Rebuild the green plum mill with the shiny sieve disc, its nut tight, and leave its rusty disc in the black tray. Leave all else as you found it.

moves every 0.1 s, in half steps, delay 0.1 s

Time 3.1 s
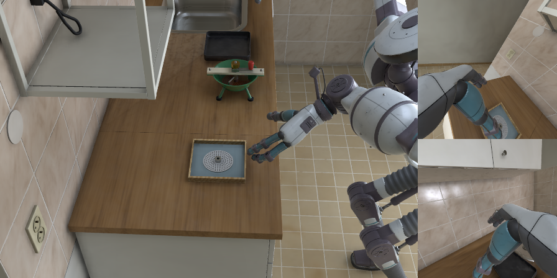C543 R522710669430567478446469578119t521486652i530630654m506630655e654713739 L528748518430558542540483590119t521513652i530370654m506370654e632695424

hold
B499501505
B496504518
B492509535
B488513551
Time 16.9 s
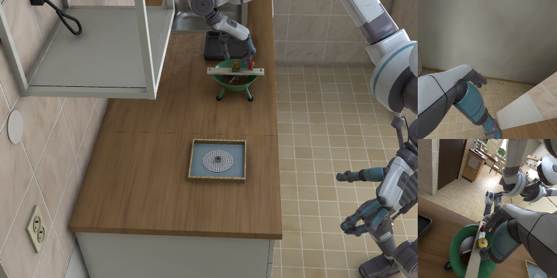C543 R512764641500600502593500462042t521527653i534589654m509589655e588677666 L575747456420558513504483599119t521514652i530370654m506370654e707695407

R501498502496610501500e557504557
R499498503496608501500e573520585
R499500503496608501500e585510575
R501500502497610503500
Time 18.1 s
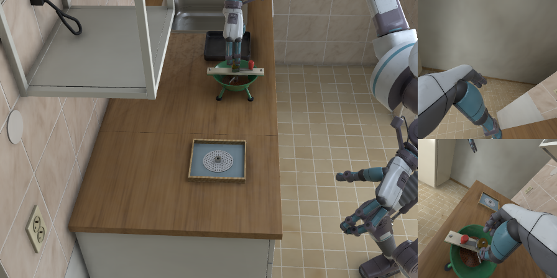C543 R512764641501600500481500402042t521527653i534589654m509589655e617674681 L575748456420558513504483599119t521514652i530370654m506370654e707695407

R502498499
hold
hold
hold
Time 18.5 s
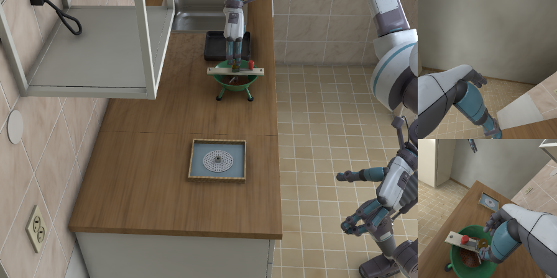C543 R512764641501600500481500402042t521527653i534589654m509589655e618674681 L575748456420558513504483599119t521514652i530370654m506370654e707695407

hold
R501516502t500503500i500497500m500496500e500522523
R499534503t500507500i500493500m500493500e496538539
R499536503t500510500i500491500m500490500e494534532
R499522503t500511500i500490500m500495500
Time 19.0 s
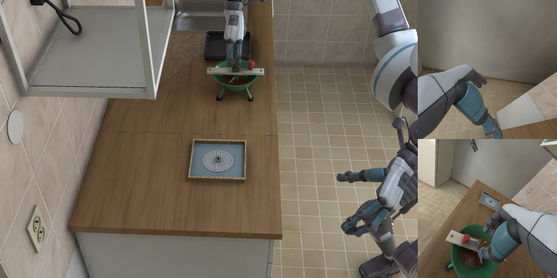C543 R512768641501600500481500402032t521531653i534584655m509584655e617679687 L575747455420558513504483598119t521514652i530370654m506370654e707695406

R500510500t500499500i500495500m500494500
R501502497t501506498i499496499m500495498
Rt503526491i498488496m499487494
R500502500t506545481i497481492m499481490
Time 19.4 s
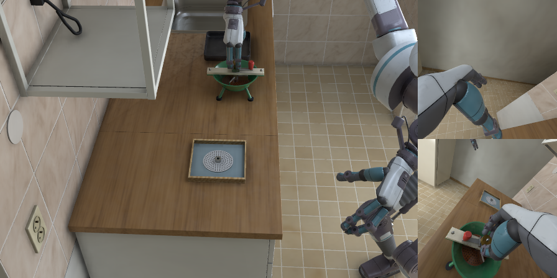C543 R512770641500600500481500402024t520534653i534578654m509578654e617680687 L575748455420558513504483598119t521514652i530370654m506370654e707695406

R500500500500494500500t507549477i496478491m499478489
R501500497500456500500i496478491
R501500497500416500500m498477489
R499500498500396500500
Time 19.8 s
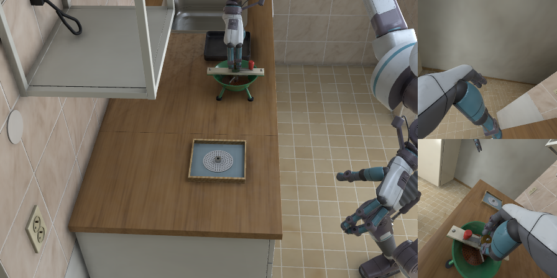C543 R512770641500600500501500400020t521537652i534577654m509578654e610686690 L575747455420558513504483599119t521514652i530370654m506370654e707695407

R499500498500392500500t506546479m498478490
R499500498501390497500t504543480i497479492m500480490
R499500498501390497500t503542481m501481491e416518457
R499500498502390499500t503540483i496481493
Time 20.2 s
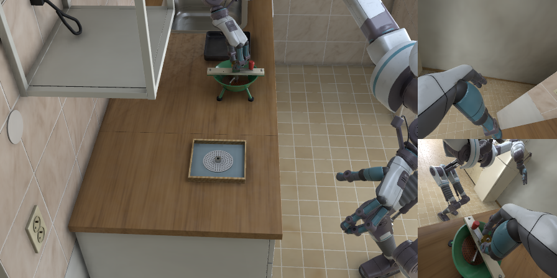C543 R512770641500600500570500429019t523538652i535577654m507577654e592695686 L575748456420558513504483599119t521514652i530370654m506370654e707695407

R502500499502390499500t502539483m500482491
R502500499502390499500t502538484i496482493m499482492
R500500500502392499500t502537485i497482494m499483493e475484464
R500500500502392499500t501537485e496444444
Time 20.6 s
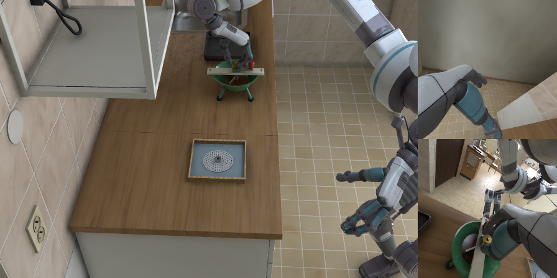C543 R512770641500600499600500499019t523537652i534577654m508577654e583694678 L575748455420558513504483599119t521514652i530370654m506370654e707695407

R503500501502390499500e514434449
R503500501503390501500t501536486i497483494e525452475
R501500502501392502500e540462493
R501500504501392502500t501534487i497484494m501484493
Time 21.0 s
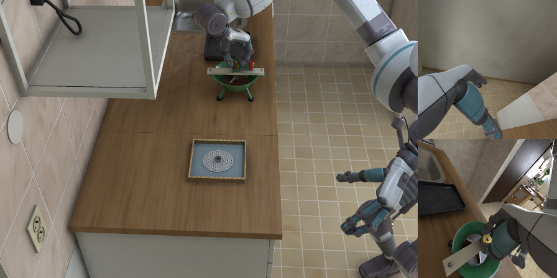C543 R512770641501600499572500570019t522537652i534577654m507577654e588683672 L575748455420558513504483598119t521514652i530370654m506370654e707695407

R501500502501392502500m501485493e553500545
R501500502501392502500t501533487i497486495
R501500502499392503500
R501500502499394503500t501534487e575546589
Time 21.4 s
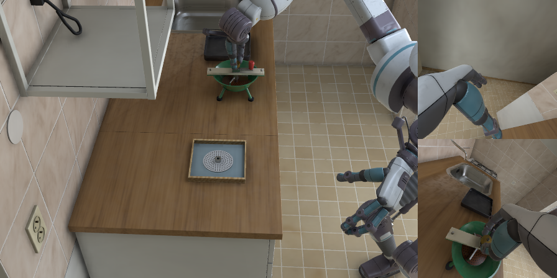C543 R512770641501600500492500600020t522536653i534576654m509577654e600686684 L575748455420558513504483598119t521514652i530370654m506370654e707696406

R501500502499396503500t501535486i497485494e592508560
R501500502499400503500e606478534
R501500502499404503500t501537485i497485494m499484493e600506546
R501500502499406503500
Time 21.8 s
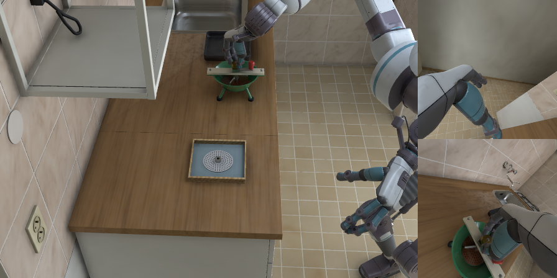C543 R512770641502600501434501575020t522537653i534577654m509577654e618687694 L575748455420558513504483598119t521514652i530370654m506370654e707696406

R499500503496406501500t501538484i497482494m499482492
R499500503496408501500t501540483i497481493m500481491
R499500503496414501500
R498500501496420501500
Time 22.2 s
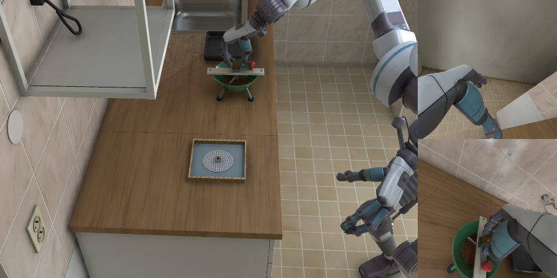C543 R513770641501600501402501518020t522537652i534577654m508577654e631703708 L575747456420558513504483598119t521514652i530370654m506370654e707696406

R498500501496440501500
R498500501496470501500t501539484m500482492
R497500499498492501500
Rt501538484i497483493m499483492
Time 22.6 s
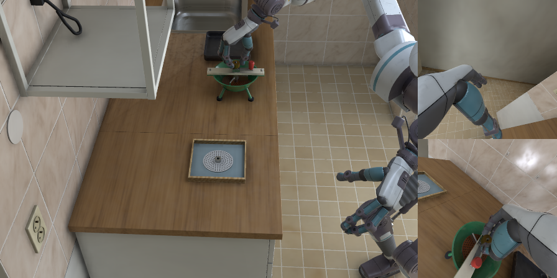C543 R513770641500600500401500483020t522537653i534577654m509577654e633710712 L575747456420558513504483598119t521514652i530370654m506370654e707696407

hold
Rt500520494i498491497m500491496
R498498501t501500500i499500500m501500500
Rt501499500i500501500m501500500
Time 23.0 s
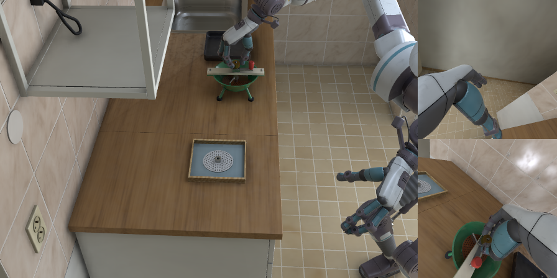C543 R513770641500600500401500483021t521536653i535577654m508578654e633710712 L575747456420558513504483599119t521514652i530370654m506370654e707696407

Rm501500500
Rt500501500i500501500m500501500
R500498500t500500499
R500490500t500497499i500505500m500505499
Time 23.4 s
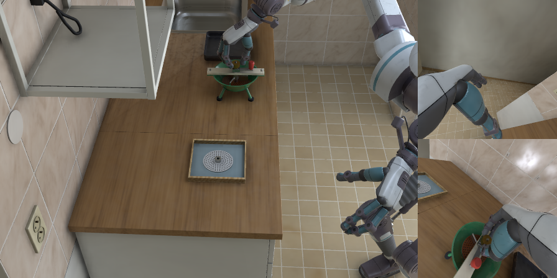C543 R512770641500600500401500483026t522533653i535579654m509580654e633710712 L575748456420558513504483599119t521514652i530370654m506370654e707696407

R500480500t500493500i499510501m500510500
R499474498500510500500t499492500i499510500
R499474498500528500500t500496500i499505500
R500482500499550498500t500499501m500501500
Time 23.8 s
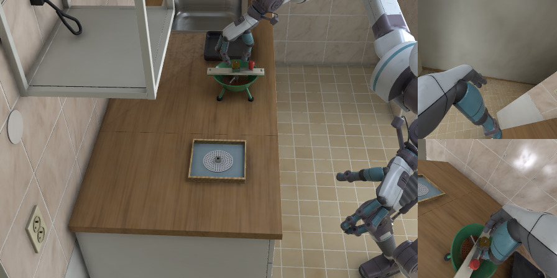C543 R512765641500600499400500497043t521526652i534589654m509590654e633707710 L575747456420558513504483599119t521514652i530370654m506370654e707695407

R500492500500570500500
R499498498502582499500
R499500498502588499500e450424439
R498500501502592499500
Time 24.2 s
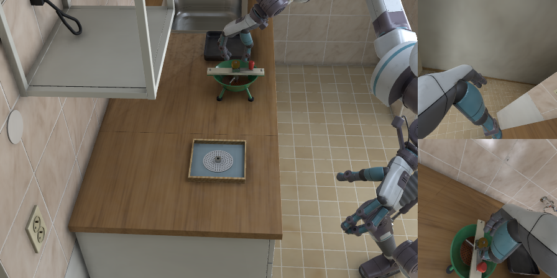C543 R512764641501600499411501546042t521527654i533589654m509589654e627691700 L575748455420558513504483599119t521514652i530370654m506370654e707695407

R498502501502596499500e419452437
R497502499502600499500e400490454
R498502501501604497500e399488446
R499502503501608497500
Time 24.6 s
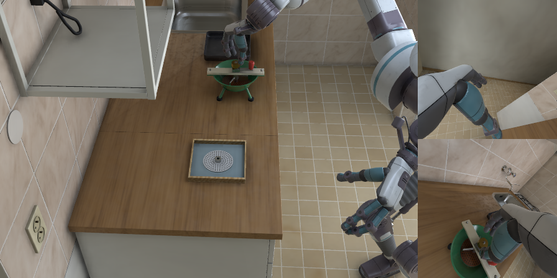C543 R512764641500600499464501593042t521527654i533589654m509589654e609686689 L575748456420558513504483599119t521514652i530370654m506370654e707695407

R500500500501612497500
R501500497501612497500
R500500500501612496500
R499500503499614496500
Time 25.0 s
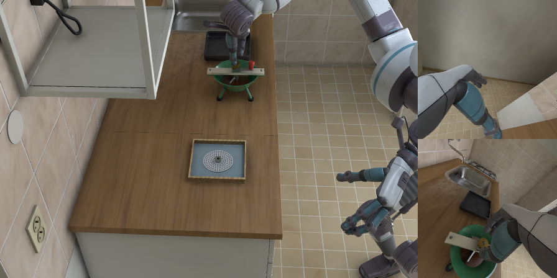C543 R512764641499600500541500591042t521527654i533589654m509589654e595678671 L575748455420558513504483599119t521514652i530370654m506370654e707695407

R499500503499614498500e450506460
R501500502499614498500
R503500501499614498500
R500498500497614499500
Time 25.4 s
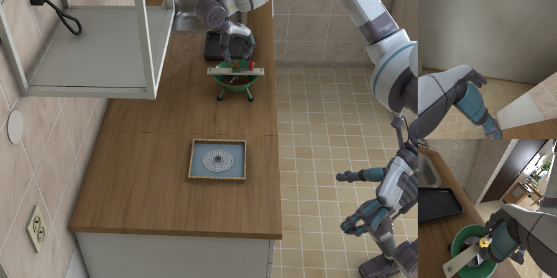C543 R512764641500600501595500532042t521527654i533589654m509589654e587679665 L575748456420558513504483599119t521514652i530370654m506370654e707696407

R500498500497612499500
R501500502497612499500e516498516
R501502502496614499500
R499500503496612501500
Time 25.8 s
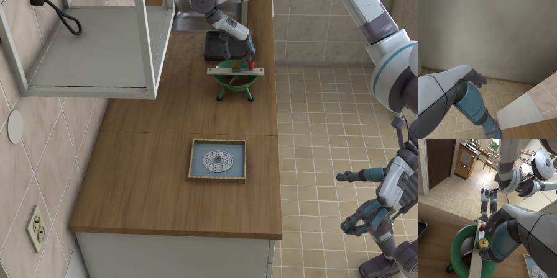C543 R512764641501600501588500453042t521527654i533589654m509589654e589678667 L575748456420558513504483598119t521514652i530370654m506370654e707695407

R501498502496610501500e564502557
R501498502496610501500
R501500502496612501500
R499498503499614503500e601470529
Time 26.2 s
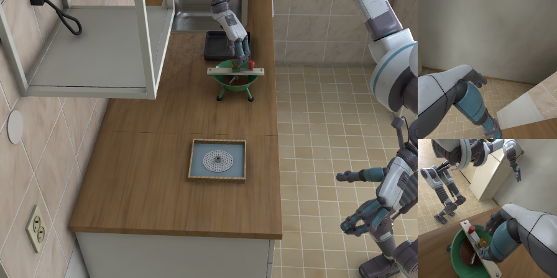C543 R512765641502600501529500404042t521527654i533589654m509589654e604675674 L575747456420558513504483599119t521514652i530370654m506370654e707696406

R501496502499602503500e600490546
R501496502497560503500
R499500504497522503500
R496502501
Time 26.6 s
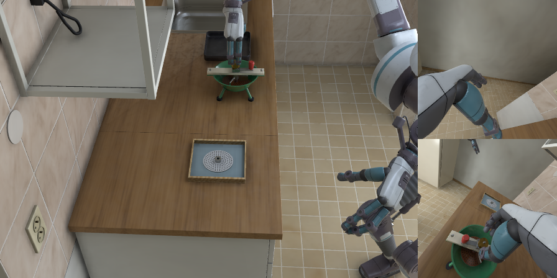C543 R513764641501600500482500402042t521527654i533589654m509589654e617673679 L576747456420558513504483599119t521514652i530370654m506370654e707696406

hold
hold
R502516499t500502500i500501500e501524527
R503532497t500506500i500497500m500496500e499538540
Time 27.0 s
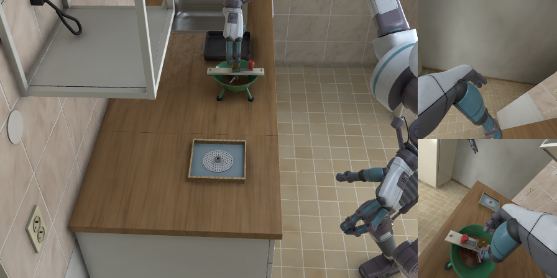C543 R513766641501600500482500402041t522528654i533589654m509589654e617674681 L575748455420558513504483598119t521514652i530370654m506370654e707695407

R501534497t500509500i500493500m500492500e496532531
R497522499t500510500i500490500m500490500e496514512
R499510498t500505500i500490500m500490500e498504505
Rt500499499i500496500m500495500
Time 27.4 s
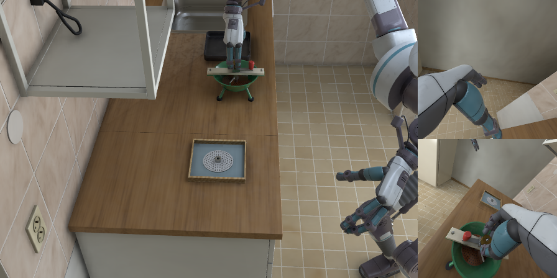C543 R512770641501600500482500402025t521534654i534580655m509579655e616679686 L575748456420558513504483599119t521514652i530370654m506370654e707695407

Rt501510497i500498499m500497498
Rt503531490i498490497m499489495
R500500500500492500500t506547480i497482493m499481491
R501498497500456500500t507551476i497478491m499478489
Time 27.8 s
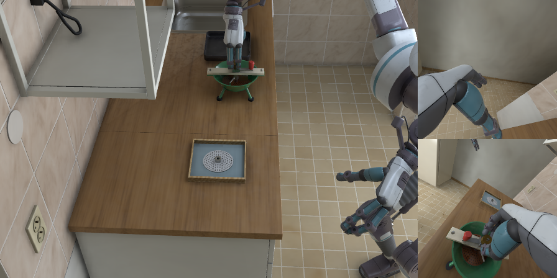C543 R512770641501600500484500401021t521537653i533578654m509578654e616679686 L575747456420558513504483599119t521514652i530370654m506370654e707695407

R501498496500416500500m499477489
R499500496500396500500
R499498498500392500500t506547477i496480492m497478489
R501498497500390500500t505544480i496481493m497480490e412534471
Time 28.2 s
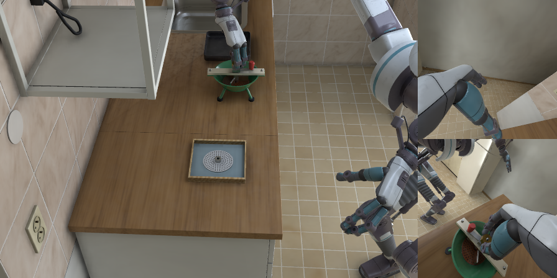C543 R512770641499600500548500412020t522538653i535578654m510578654e600690688 L575748456420558513504483599119t521514652i530370654m506370654e707695407

R501498497501390497500t504540483i496482494m498481491
R501498497501390497500t504538484i497483494m499482492
R501498497502392499500t503537485
R502498499502392499500t503536486i497484495m500483493
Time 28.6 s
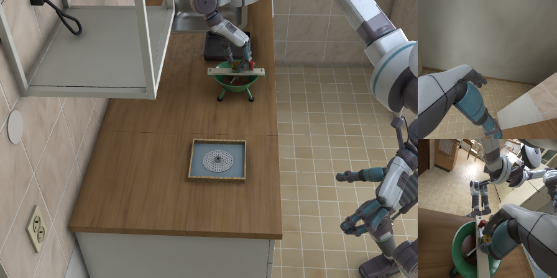C543 R512770641500600499598500480020t523538653i534578654m508578654e586694681 L575748456420558513504483599119t521514652i530370654m506370654e707695407

R502498499502390499500t502535486i497484494m500484493e478484465
R500498500502390499500e498444444
R501498502503390501500t502535487i498484495e514434449
R503498501503392501500t502536485i497484494m500483492
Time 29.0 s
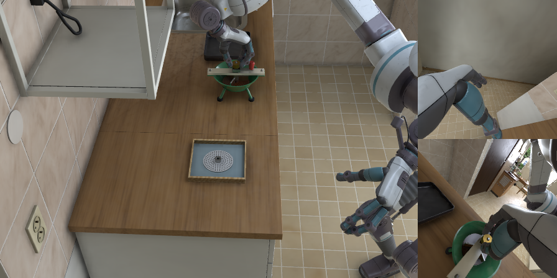C543 R512770640500600499588500547020t522538653i534578654m508578654e585686672 L575748455420558513504483599119t521514652i530370654m506370654e707695407

R501498502500392500500t503538485i497483494m500483492e532490519
R501498504500392500500e548476517
R501498502501392502500e560478528
R501498502501392502500
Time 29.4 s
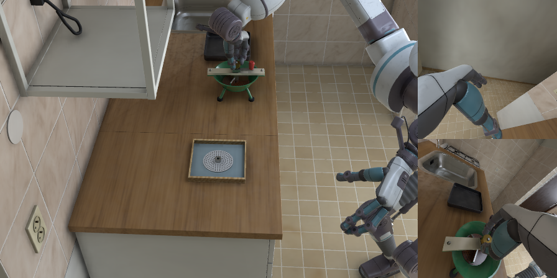C543 R512770640501600499530500596020t522537653i534577654m509578654e593682675 L575748455420558513504483598119t521514652i530370654m506370654e707695407

R501500502499392503500
R499500504499392503500e578542587
R499498503499394503500e597502556
R500498500499398503500t502538485i498485495m499484493e608478533
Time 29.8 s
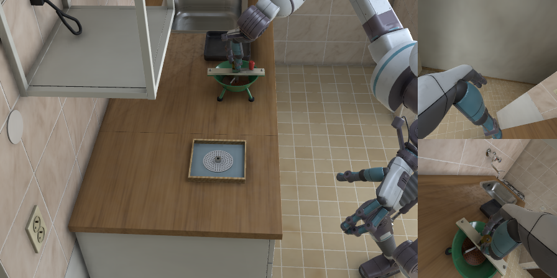C543 R513770640502600500454501589020t522537653i534577654m509577654e609686690 L575747456420558513504483598119t521514652i530370654m506370654e707696406

R501498502499404503500e600510551
R499498503497406503500
R497500503497406503500t502535486
R498500501497408503500t501534487m500484493
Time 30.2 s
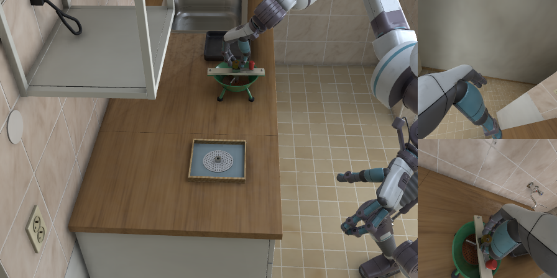C543 R513770641501600500408501539020t522538653i534578654m508578654e626695702 L575747456420558514504483598119t521514652i530370654m506370654e707696406

R498498501498416501500
R496498499498422501500t501533487i497485495m500485493
R496498499496442501500
R496498499496472501500t501532488i497486495
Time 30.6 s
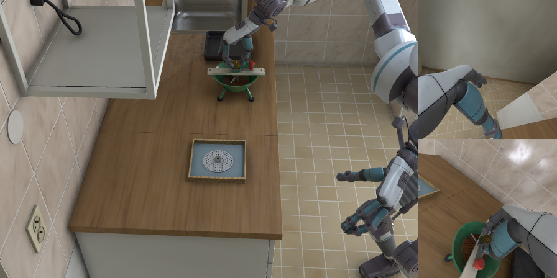C543 R513770641500600500401500484020t522537653i534577654m508578654e633708711 L575747456420558513504483598119t521514652i530370654m506370654e707696406

hold
Rt501533488
Rt501532488m500486494
Rt500516495i499494498m500493497
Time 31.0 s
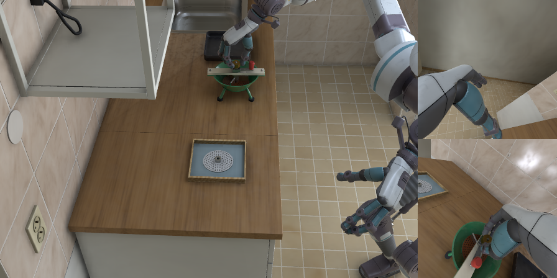C543 R513770641500600500402500483021t522537653i534578654m508578654e633709712 L575747456420558513504483599119t521514652i530370654m506370654e707695407

R497496499t501500500i500501500m500499500
Rt500499500m500501500
Ri500501500
Ri500501500m500501500
Rt500501500i500502500m500502500
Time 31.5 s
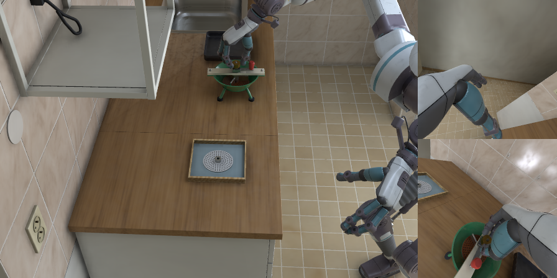C543 R513770641500600500401500483025t522534654i534579654m508579654e633709712 L575748456420558513504483599119t521514652i530370654m506370654e707695407

R500490500t500496499i500505500m500506500
R500480500t500492499i500509500m500509500
R500474500500512500500t500492499i500508500
R500476500500532500500t500496500m501504500
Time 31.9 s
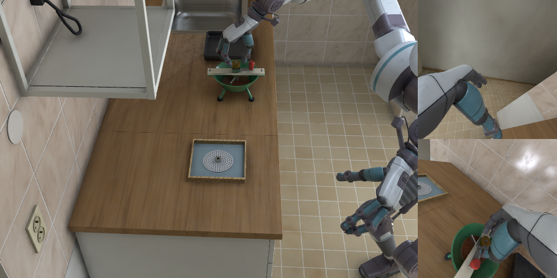C543 R512766641500600500401500486041t522527653i534588654m508588654e633708711 L575748456420558513504483599119t521514652i530370654m506370654e707695407

R500482500499554498500
R500490500501572497500t500501500
R499498498502582499500t500501500
R499502496502590499500e451418430
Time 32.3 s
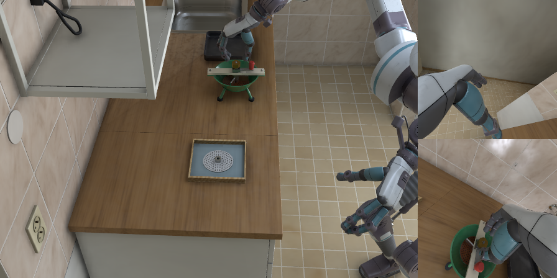C543 R513764641501600499406501533043t522526653i534589654m509589654e630693702 L575747456420558513504483599119t521514652i530370654m506370654e706695407

R497502499502596499500e418472456
R497502499502598499500e387532486
R497502503502598499500e385540484
R498504505501600497500
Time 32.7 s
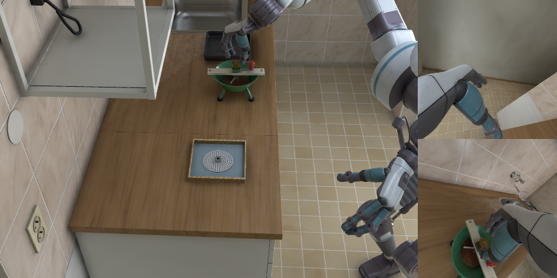C543 R512764640500600499449501586042t522526653i534589654m509589654e611693696 L575748456420558513504483599119t521514652i530370654m506370654e707695407

R501500502501604497500
R503496497501610497500
R501498497501616497500
R498502501501620497500
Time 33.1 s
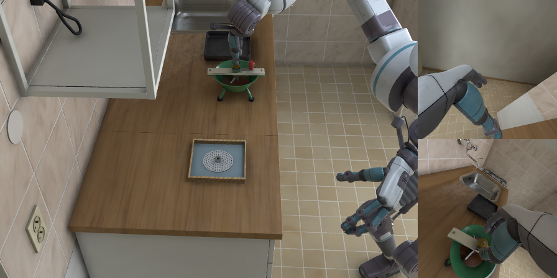C543 R513763640499600499525501597042t522527653i534589654m509589654e596683679 L575748455420558513504483599119t521514652i530370654m506370654e707695407

R497504503499622496500
R499502503499622496500
R501498502499622498500
R502498499499622498500
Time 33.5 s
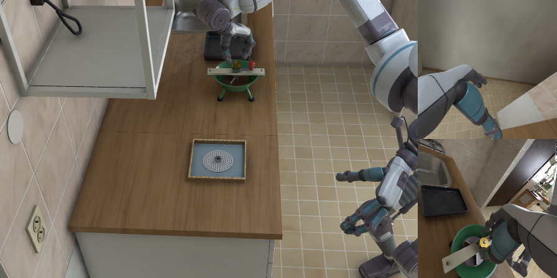C543 R512764641500600501594500533042t522527653i534589654m509589654e587681669 L575748456420558513504483599119t521514652i530370654m506370654e707695407

R500498500497622499500e499500498
R501500502497622499500
R499498503496622499500
R501498502496622501500
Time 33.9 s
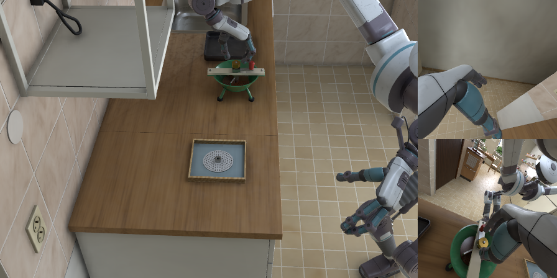C543 R512764640501600501591500459042t522527653i534589654m509589654e589681670 L575748455420558513504483598119t521514652i530370654m506370654e707696406

R501498502496622501500e568476532
R501498502496622501500
R501498502496622501500
R501498502497618503500
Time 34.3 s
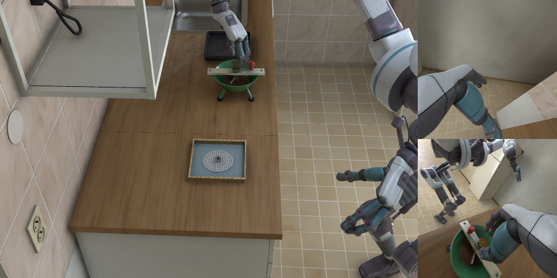C543 R512764640502600501527500404042t522527653i534589654m509589654e604674674 L575748456420558513504483598119t521514652i530370654m506370654e707696406

R499498504497584503500
R499496504499538503500
hold
hold
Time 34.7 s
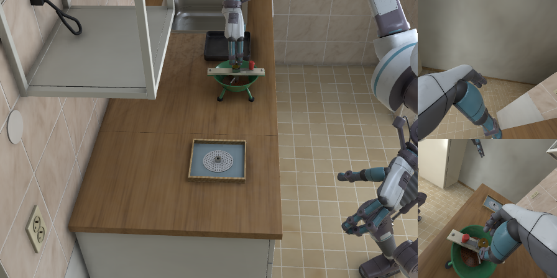C543 R513764640501600500490500400042t522527653i534589654m509589654e613668672 L575748455420558513504483598119t521514652i530370654m506370654e707696406

hold
hold
R504516499t500502500i500499500m500497500e499514517
R503532497t500505500i500495500m500494500e499528534
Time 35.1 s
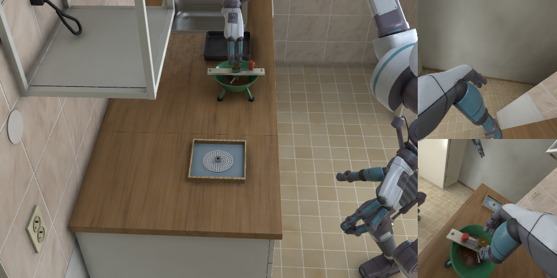C543 R513765641501600500490500400042t522527653i534589654m509588654e613669674 L575748455420558513504483598119t521514652i530370654m506370654e707695407

R499534498t500509500i500492500m500491500e498532537
R498524501t499510500i500490500m500490500e499524528
Rt499509500i500491500m500495500
Rt500497500i500496500m500499500
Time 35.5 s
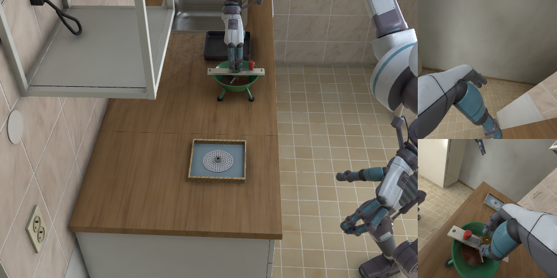C543 R513770641501600500490500400024t521535653i534579654m509579655e613674679 L575747456420558513504483599119t521514652i530370654m506370654e707696407

Rt501507498i499498499m500495498
Rt503527491i498490496m499486494
Rt506545481i497482493m498479490
Rt507549477i497479492m498477488
